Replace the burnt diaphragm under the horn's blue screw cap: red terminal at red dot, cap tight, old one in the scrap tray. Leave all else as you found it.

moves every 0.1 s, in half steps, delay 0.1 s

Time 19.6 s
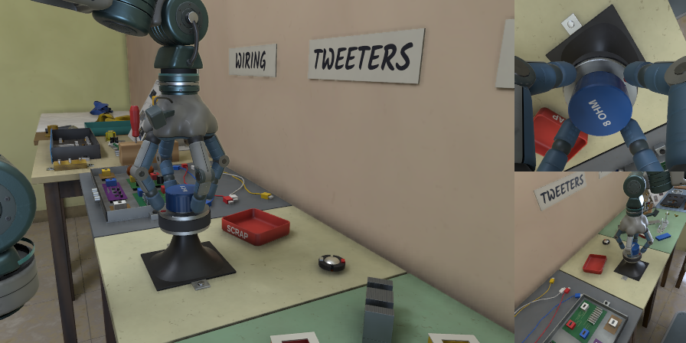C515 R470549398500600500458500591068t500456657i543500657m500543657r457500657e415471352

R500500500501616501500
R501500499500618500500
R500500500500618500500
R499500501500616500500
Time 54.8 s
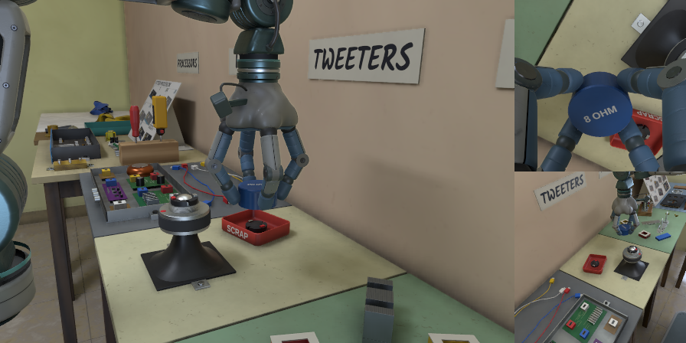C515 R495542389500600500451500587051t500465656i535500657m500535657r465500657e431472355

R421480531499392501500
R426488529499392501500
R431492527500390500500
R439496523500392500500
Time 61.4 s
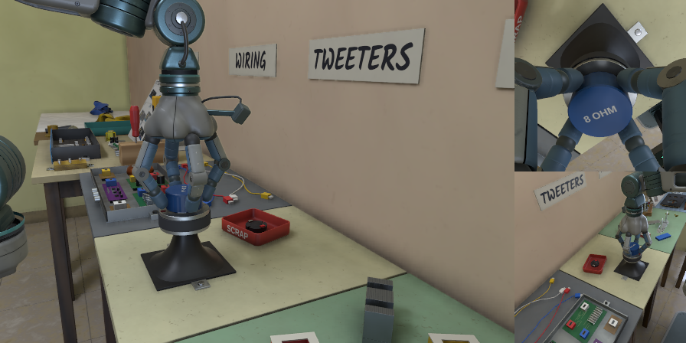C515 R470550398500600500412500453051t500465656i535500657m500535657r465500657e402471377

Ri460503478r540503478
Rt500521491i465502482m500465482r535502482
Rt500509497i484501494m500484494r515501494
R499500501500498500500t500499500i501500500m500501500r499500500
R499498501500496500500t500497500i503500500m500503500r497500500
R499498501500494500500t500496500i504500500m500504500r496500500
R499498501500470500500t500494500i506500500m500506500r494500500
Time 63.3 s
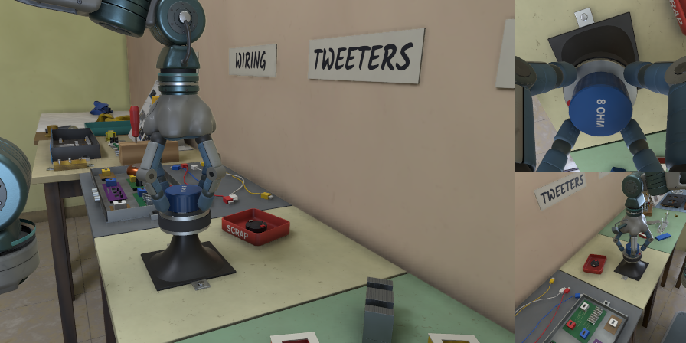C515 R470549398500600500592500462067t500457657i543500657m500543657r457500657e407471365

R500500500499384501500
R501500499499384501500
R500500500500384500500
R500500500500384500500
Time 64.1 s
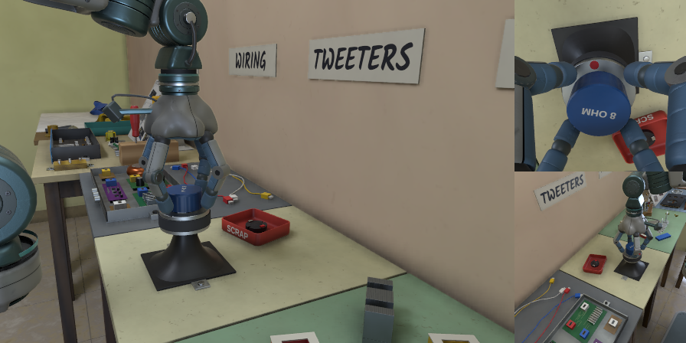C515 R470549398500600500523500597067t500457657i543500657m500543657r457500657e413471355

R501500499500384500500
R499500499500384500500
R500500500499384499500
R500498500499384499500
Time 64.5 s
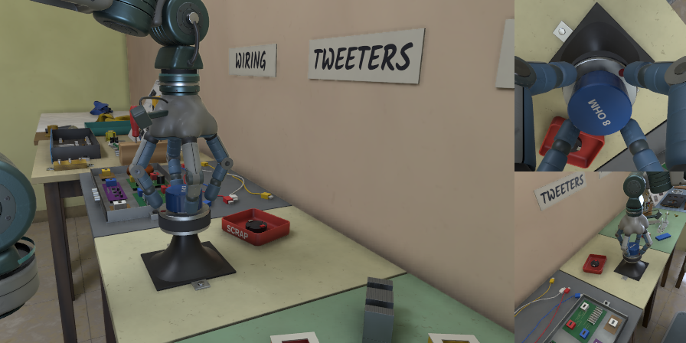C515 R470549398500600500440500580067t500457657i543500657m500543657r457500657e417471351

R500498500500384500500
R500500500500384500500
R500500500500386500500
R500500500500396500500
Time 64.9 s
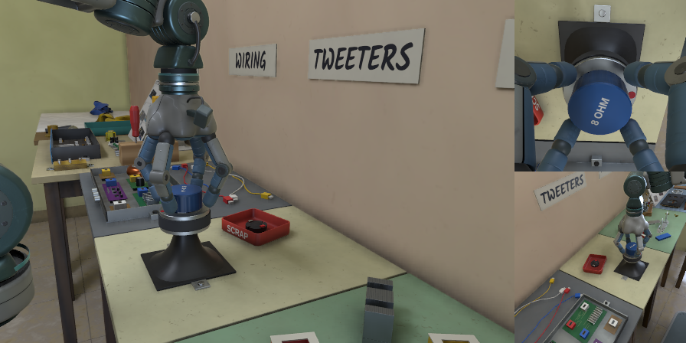C515 R470549398500600500400500506067t500457657i543500657m500543657r457500657e420471348

R500500500500408500500
R500500500500432500500
R500500500500454500500
R500500500500476500500
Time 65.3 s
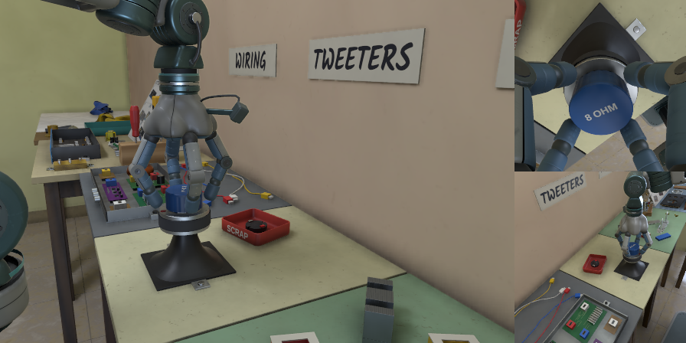C515 R470549398500600500414500449067t500457657i543500657m500543657r457500657e421471346

hold
hold
Rt500503500i497500500m500497500r503500500
Rt500505500i495500500m500496500r504500500
R500500500500502500500m500496500
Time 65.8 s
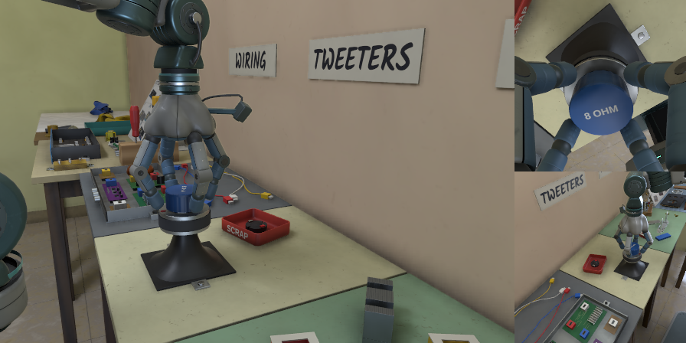C515 R470549398500600500418500443065t500458657i542500657m500542657r458500657e421471346

R500500500500504500500t500505500i495500500m500496500r504500500
R500500500500508500500t500505500i495500500m500496500r504500500
R500500500500516500500t500505500i499500500m500496500
R499500499500542500500t500499500i501500500m500499500r504500500
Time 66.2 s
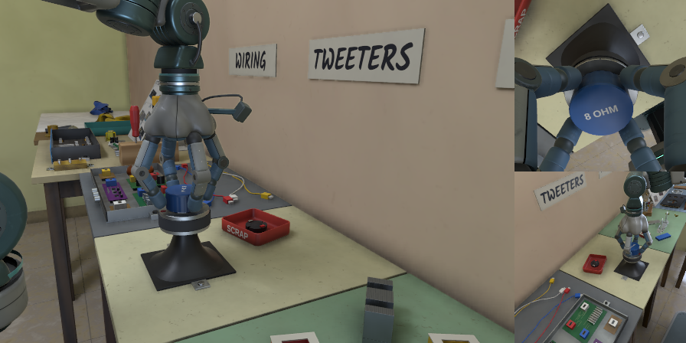C515 R470549398500600500415500447055t500464658i538500658m500538657r462500657e421471347

R499500499500570500500t500499500m500501500r504500501
R499500499500592500500t500507498i490500497m500492498r507500498
R500500500500608500500t500519493i473500490m500475491r522500491
R500500500500616500500t500529487i460500481m500462481r536500481
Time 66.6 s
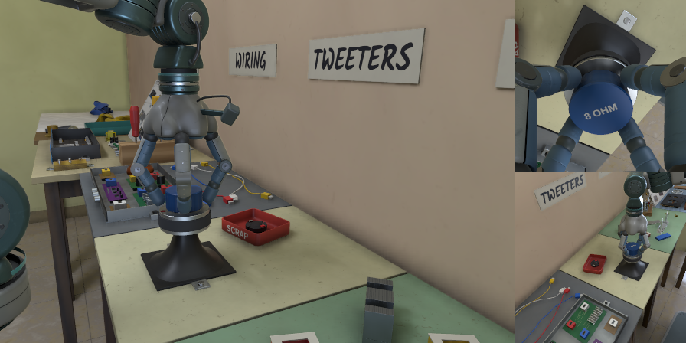C515 R470549398500600500400500499054t500463658i538500657m500537657r464500658e419471348

R499500499500616500500t500530486i459500478m500460479r539500479
R499500499500616500500i459500478
R499500499500616500500
R497500500500616500500t500528487
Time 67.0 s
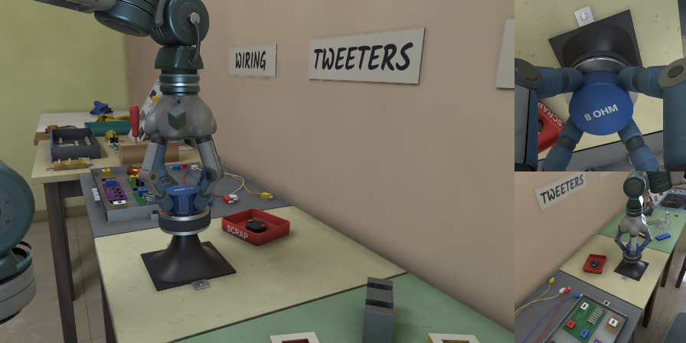C515 R470549398500600500435500576051t500465657i536500657m500535657r466500657e417471351

R497500500500616500500e480500522
R497500500500616500500
R497500500500616500500
R497500500500616500500
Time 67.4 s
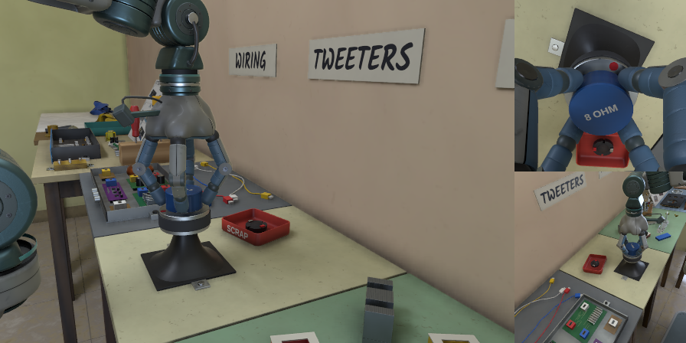C515 R470549398500600500516500599051t500465657i536500657m500535657r466500657e413471356

R497500503500616500500
R497500503500616500500
R497500503500616500500
R497500503500616500500
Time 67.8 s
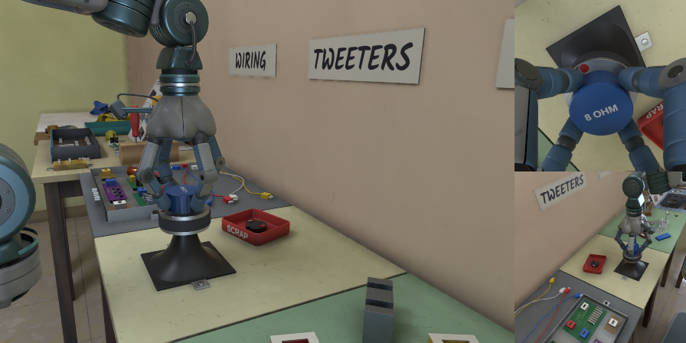C515 R470549398500600500586500552051t500465657i536500657m500535657r466500657e410471360

R499500501500616500500
R500500503501616499500
R500500503501616499500
R500500503500614500500
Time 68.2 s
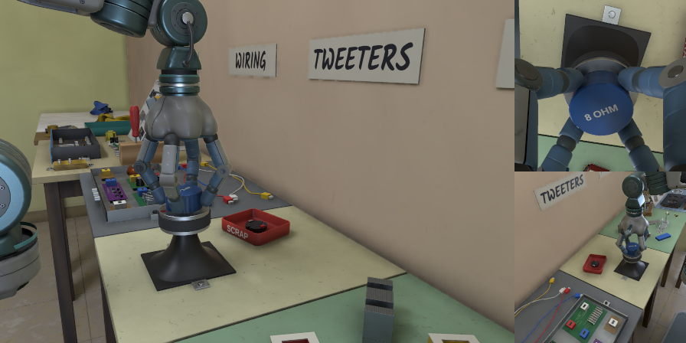C515 R470550398500600500595500468051t500465657i536500657m500535657r466500657e406471365

R500500503500614500500
R500500503500616500500
R500500503501616499500
R501500501501616499500
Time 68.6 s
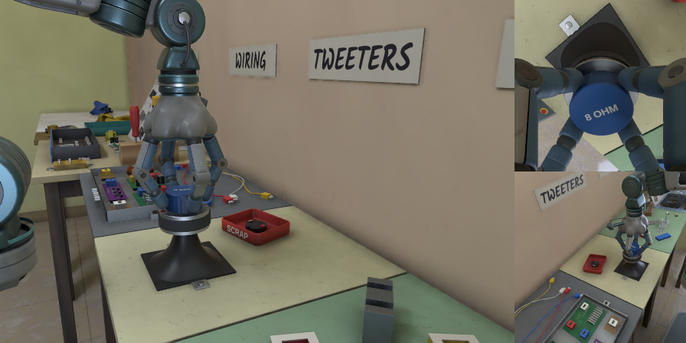C515 R470550398500600500538500407051t500465657i536500657m500535657r466500657e404471370

R501500501500616500500
R501500501500616500500i459499478r537499479
R500500500501614499500i459499478r537499479
R500500500501604499500i459499478r538499479
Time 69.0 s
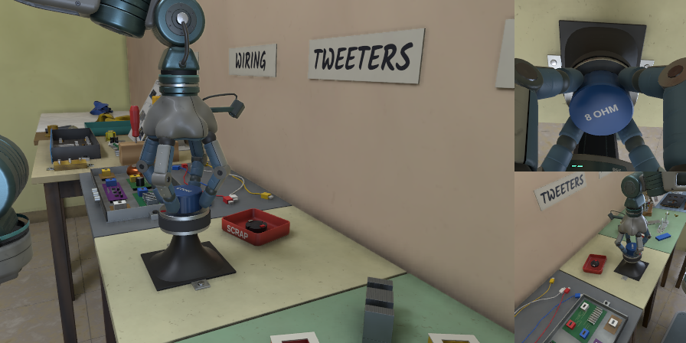C515 R470550398500600500454500411051t500465657i536500657m500535657r466500657e402471375

R500500500500588500500i459499478r537499479
R500498500500564500500i459499478r537499479
R500498500500542500500i459499478m501461479r537499479
R500498500500520500500i459499478m501461479r537499479
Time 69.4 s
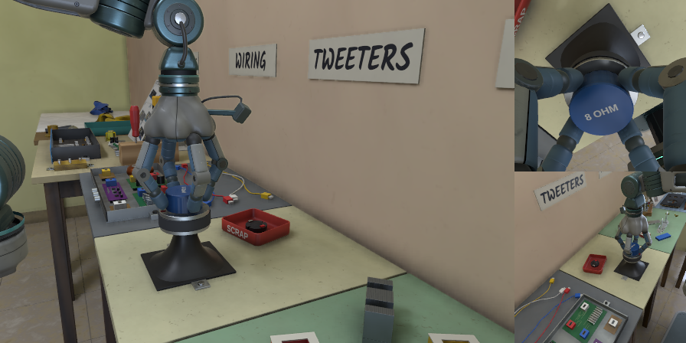C515 R470550398500600500413500451051t500465657i536500657m500535657r466500657e402471377

Ri459499478r537498479
Ri459499478r537498479
Ri459498478r537498479
Ri459498478r537498479
Ri459498478r537498479
Ri459498478m501461478r537498479
R500498497i459498478m501461478r537498479
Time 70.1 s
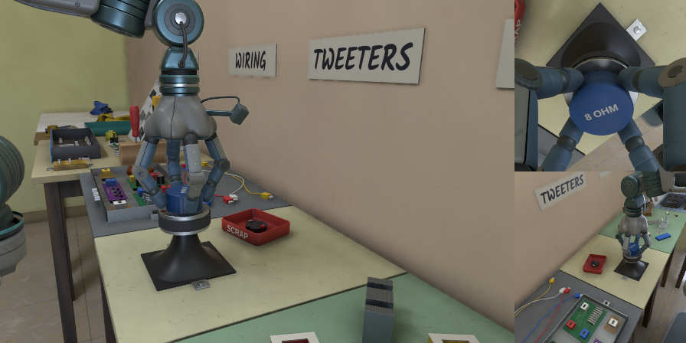C515 R470550398500600500411500455051t500465657i537500657m500535657r466500657e402471377

Ri459498478m501461479r537498479
Ri459498478m501461479r537498479
Ri459498478m501461479r537498479
Ri459498478m501461479r537498479
Rt500515495i478499492m501479492r520499492
Rt500499500i499500500m500500499r499500500
R499496499500498500500t500498500i502500500m500502500r498500500
R499498499t500496500i504500500m500504500r496500500
R499498499500480500500t500495500i506500500m500506500r494500500
R499498499500448500500t500494500i506500500m500506500r493500500
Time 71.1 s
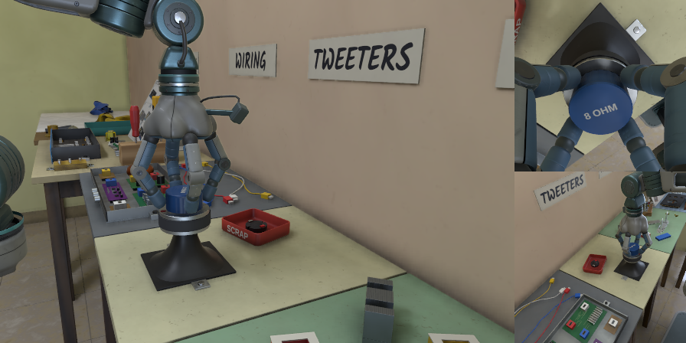C515 R470549398500600500413500450060t500460657i541500658m500539657r462500657e402471377

R500500500500416500500t500496500i503500500r495500500
R501502499500396500500
R501500499500384500500
R500500500500380500500
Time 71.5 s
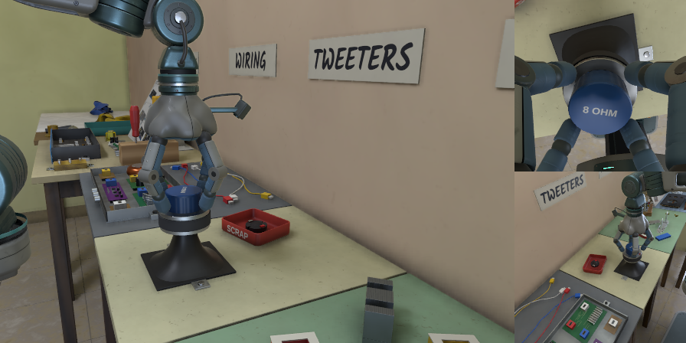C515 R470549398500600500469500405068t500456657i544500658m500544657r457500657e403471374

R500500500500380500500
R500500500500382500500
R500500500500382500500
R500500500500382500500
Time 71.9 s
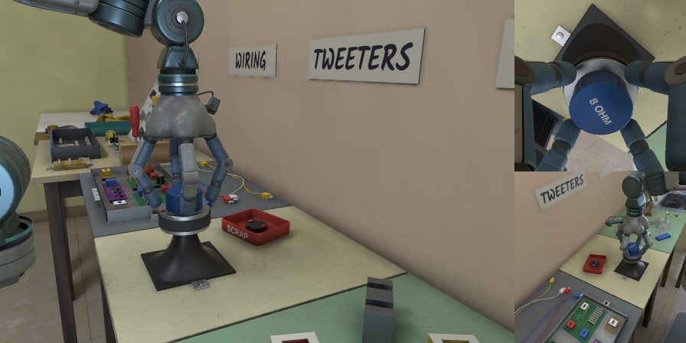C515 R470549398500600500554500416068t500456657i544500658m500544657r457500657e404471369

R500500500499382501500
R501500499499380501500
R500500500500380500500
R500500500500382500500
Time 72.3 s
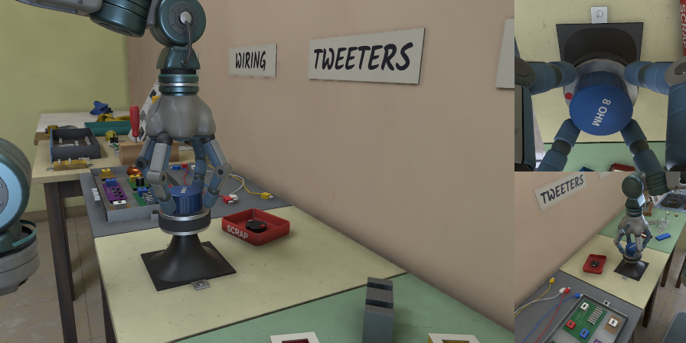C515 R470549398500600500599500489068t500456657i544500658m500544657r457500657e407471364

R500500500500382500500
R500500500500382500500
R500498500500382500500
R500498500499380501500
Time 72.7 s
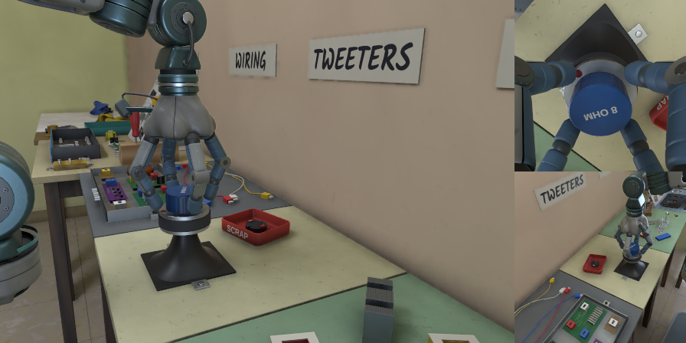C515 R470549398500600500572500570068t500456657i544500658m500544657r457500657e410471359

R500500500499380501500
R501500499500382500500
R501500499500382500500
R500500500500382500500
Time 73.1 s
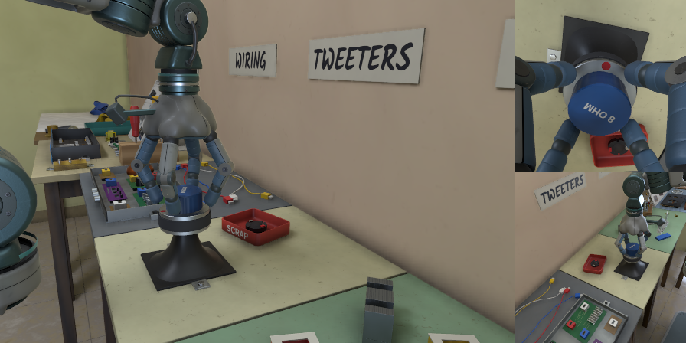C515 R470549398500600500491500600068t500456657i544500658m500544657r457500657e414471354

R500500500500382500500
R500500500500382500500
R500500500500380500500
R500500500500380500500
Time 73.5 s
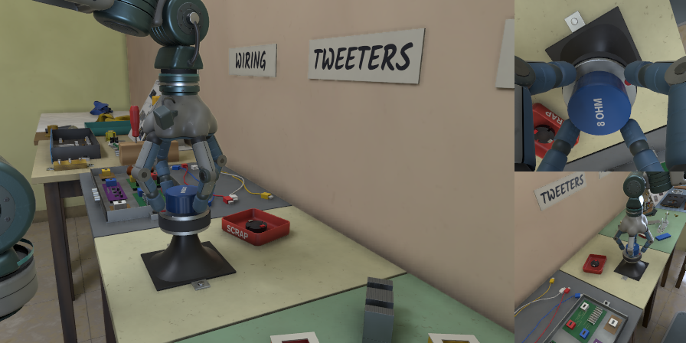C515 R470549398500600500417500556068t500456657i544500658m500544657r457500657e418471350

R500500500501388499500
R500500500501402499500
R500500500500424500500
R500500500500448500500
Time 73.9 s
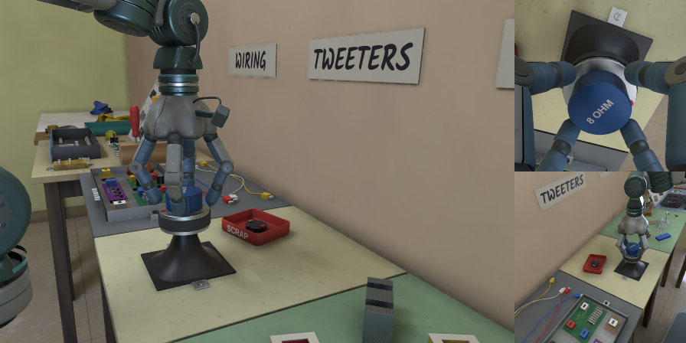C515 R470549398500600500401500486068t500456657i544500658m500544657r457500657e420471348

R500500500500470500500
R500498500500488500500
hold
R500500500500500500500
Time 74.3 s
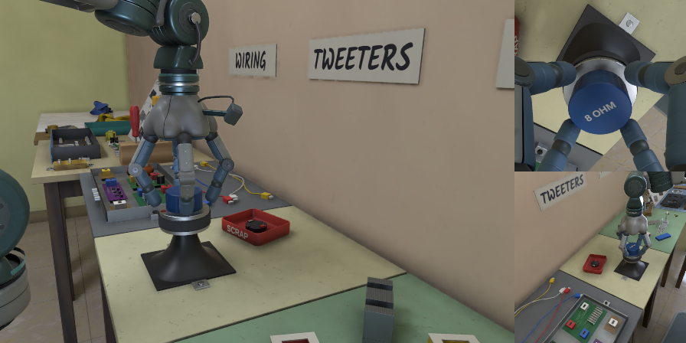C515 R470549398500600500404500472068t500456657i544500658m500544657r457500657e420471347

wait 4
R500502500
hold
hold
hold
Rt500505500i495500500m500496500r504500500
R500500500500502500500
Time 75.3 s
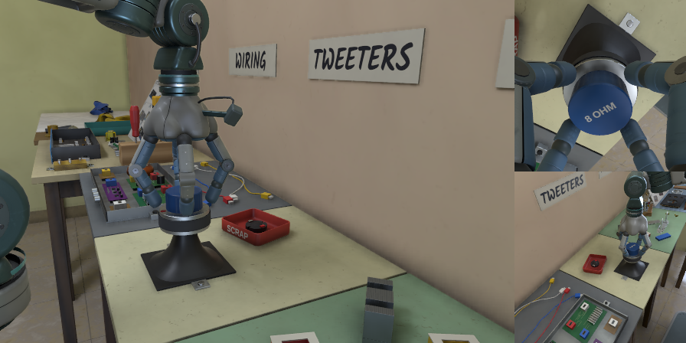C515 R470550398500600500404500473068t500456657i544500658m500544657r457500657e420471347

Ri495500500
R500500500500502500500t500505500i495500500m500496500r504500500
R500500500500508500500i495500500m500496500r504500500
R500500500500516500500t500504500i495500500
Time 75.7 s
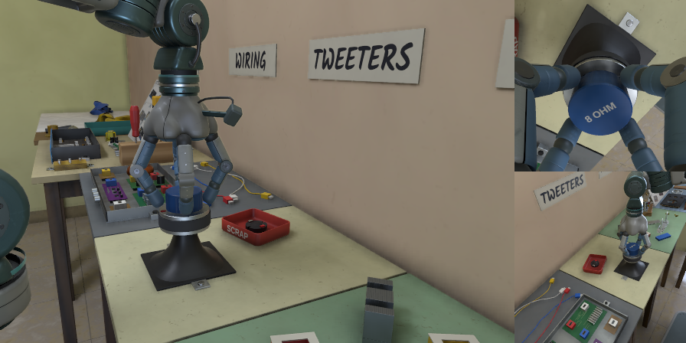C515 R470550398500600500403500475057t500462657i538500658m500539657r461500657e420471347

R499500499500540500500t500499500i499500500m500496501r504500501
R499500499500566500500m500501501
R500500500500588500500t500506498i490500497m500493498r507500498
R500500500500602500500t500518494i474500490m500478491r523500491
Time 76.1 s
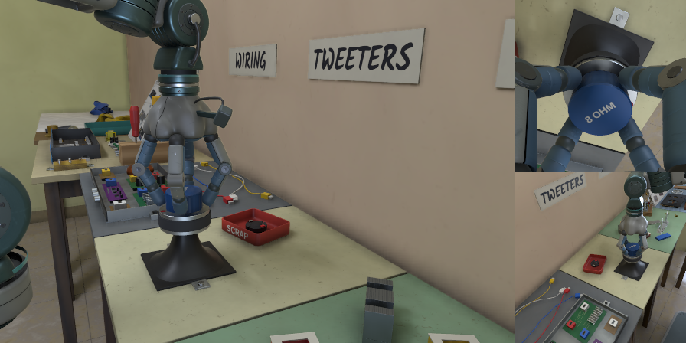C515 R470550398500600500401500511056t500462658i537500658m500537658r463500658e419471348

R500500500500608500500t500527488i461500480m500463481r536500481
R500500500500610500500t500528487i458500477m500461479r540500478
R500500500500610500500i459500477
R499498501501610501500
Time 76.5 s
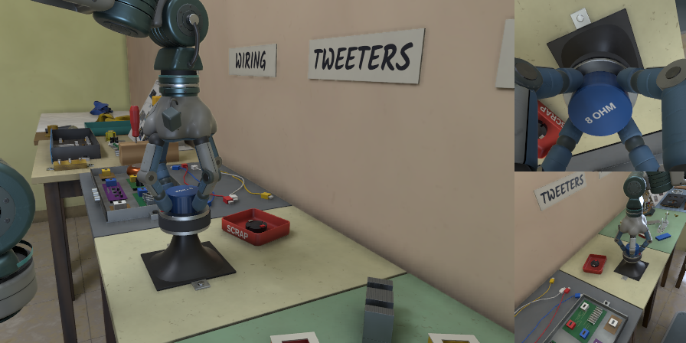C515 R470550398500600500439500579050t500465656i535500657m500535657r465500657e416471351

R499498501501610501500
R499498501500610500500
R499498501500610500500
R500498500500610500500
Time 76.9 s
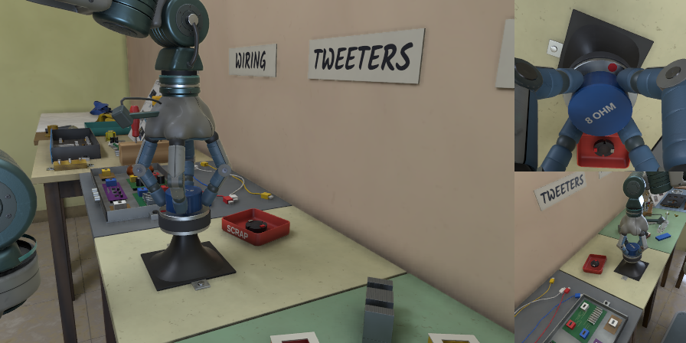C515 R470550398500600500516500599050t500465656i535500657m500535657r465500657e413471355

R500498500500610500500
R500498500500610500500
R499500501500610500500
R499500501500610500500
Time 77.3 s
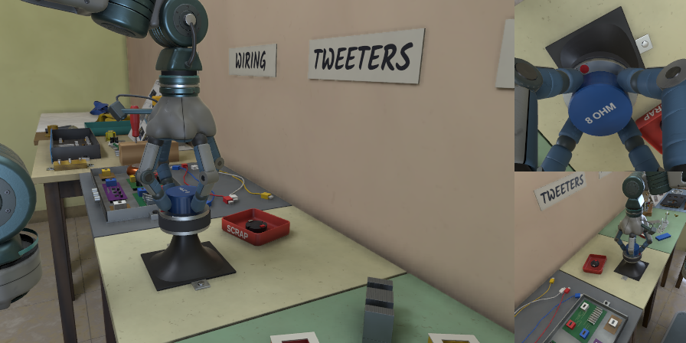C515 R470550398500600500583500555050t500465656i535500657m500535657r465500657e410471360

R499498501501610499500
R499498501501610499500
R500498500500610500500
R500498500501606501500
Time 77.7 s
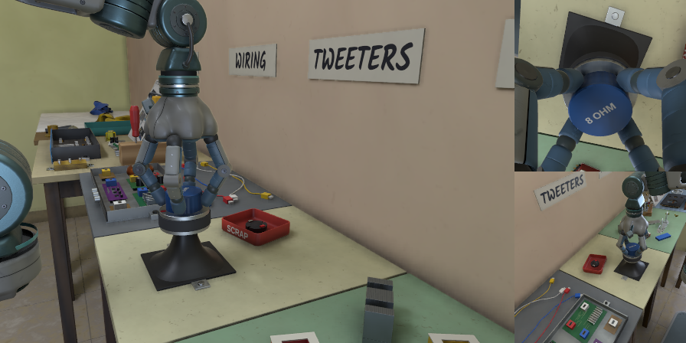C515 R470550398500600500597500477050t500465656i535500657m500535657r465500657e407471365

R499498501501594499500
R497498500501578499500
R499498501500558500500
R500498500500544500500
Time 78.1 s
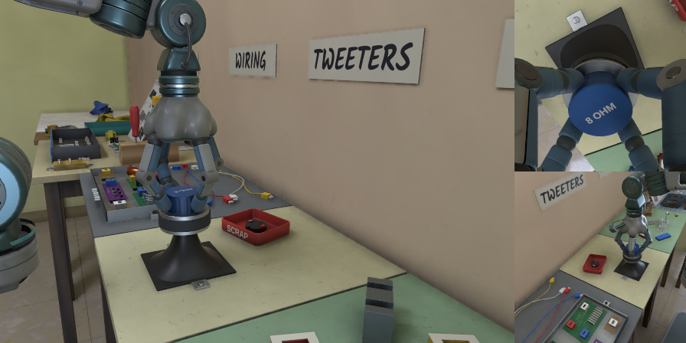C515 R470550398500600500563500423050t500466656i535500657m500535657r465500657e406471368

R500498500500538500500
R499498501500536500500
R499498501500536500500
R497498500501536499500
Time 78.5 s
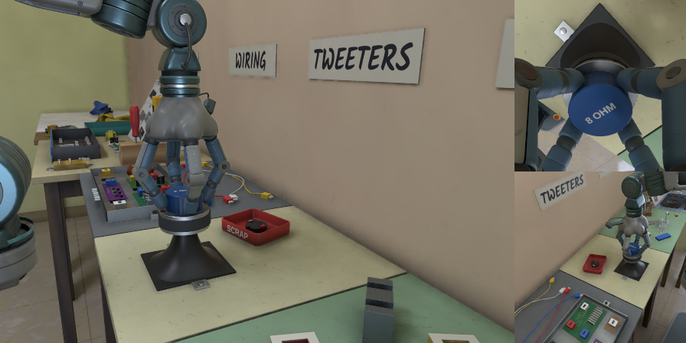C515 R470550398500600500538500408050t500465656i535500657m500535657r465500657e405471370

R497498500501536499500
R499498501500538500500
R500498500500538500500
R500498500500536500500t500526488r539500477
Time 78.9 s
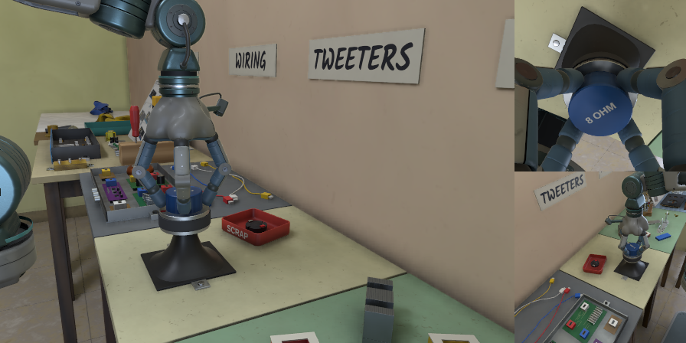C515 R470550398500600500511500401050t500465656i535500657m500535657r465500657e404471371

R499498501500536500500
R499498501500538500500
R499498501500538500500
R500498500500538500500
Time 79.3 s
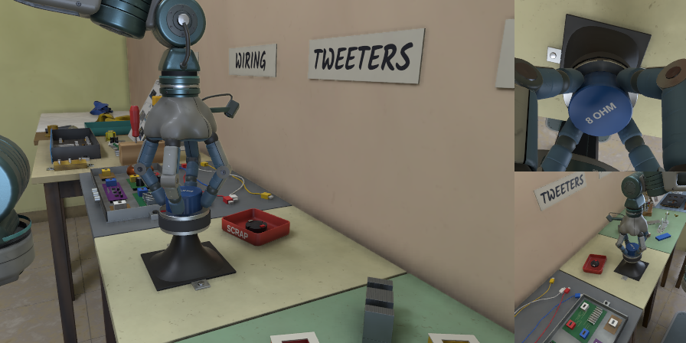C515 R470550398500600500484500401050t500465656i535500657m500535657r466500657e404471373

R499498499500538500500
R497498500501540499500
R499498501500540500500
R500500500500498500500
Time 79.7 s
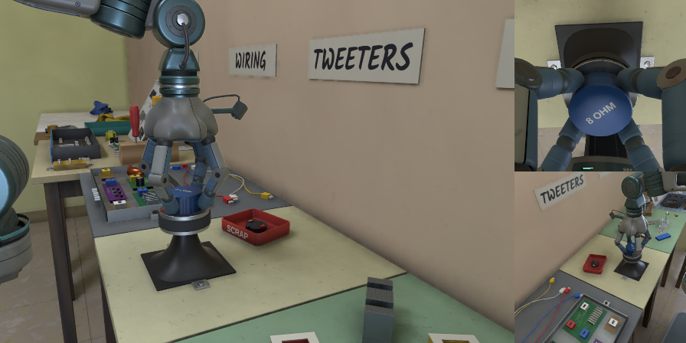C515 R470550398500600500461500408051t500465656i535500657m500535657r466500657e403471374

hold
hold
hold
R500500500500508500500
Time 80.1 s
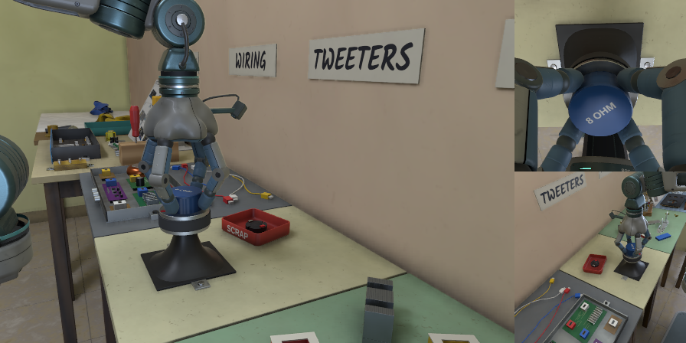C515 R470550398500600500466500406050t500465656i535500657m500535657r466500657e403471373

hold
R500500500500510500500
R500500500500514500500
R500500500500514500500
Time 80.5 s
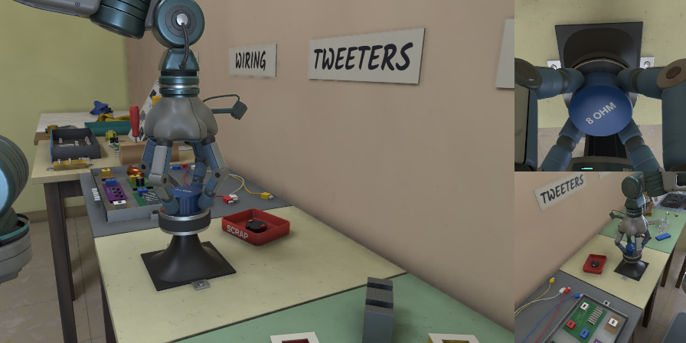C515 R470550398500600500465500406050t500465656i535500657m500535657r466500657e403471374

hold
hold
Rt500517493i471500487m500474489r527500487
R500500500500512500500t500504499i493500498m500494498r507500498
R500500500500514500500t500498500i502500500m500502500r498500500
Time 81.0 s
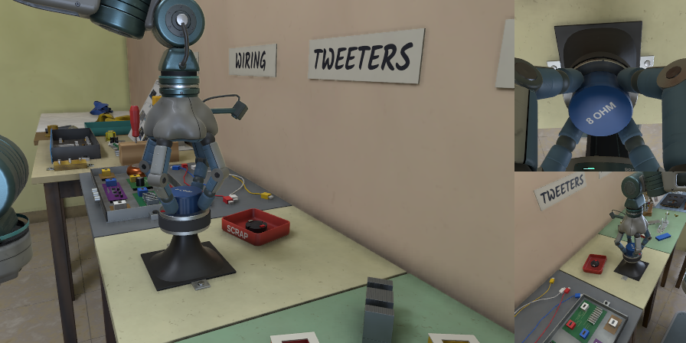C515 R470550398500600500463500407051t500465656i536500657m500535657r465500657e403471374

R500498500t500497500i504500500m500504500r497500500
R500488500t500494500i507500500m500506500r493500500
R499474499t500481500i519500499m500518500r481500500
R499454499i517500499m500516500
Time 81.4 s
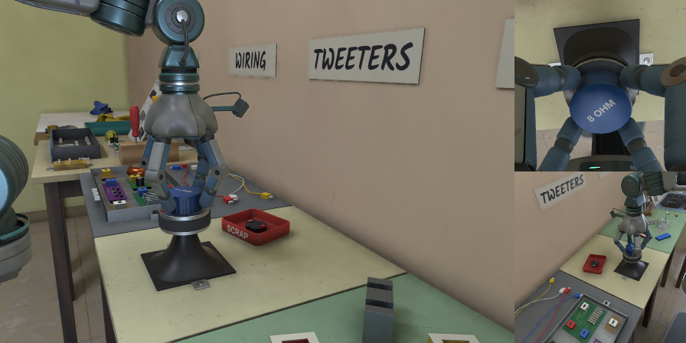C515 R470547398500600500459500409066t500457657i544500658m500543657r458500657e403471374

R500442500t500488500i511500499m500512500r488500500
R500440500i504500500
R500446500
R500458500t500500501
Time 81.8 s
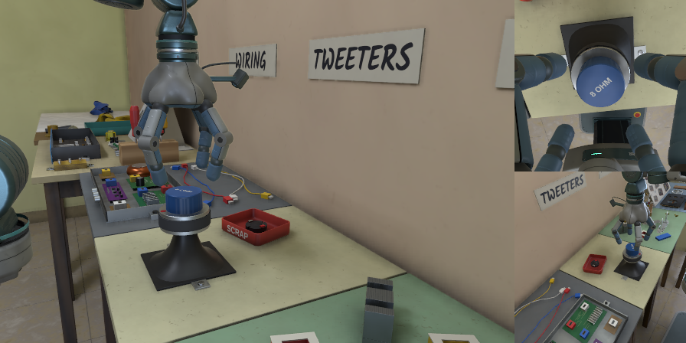C515 R470535398500600500458500409090t500445657i555500657m500554657r446500657e402471373

R500472500
Ri499500500
hold
R500500500
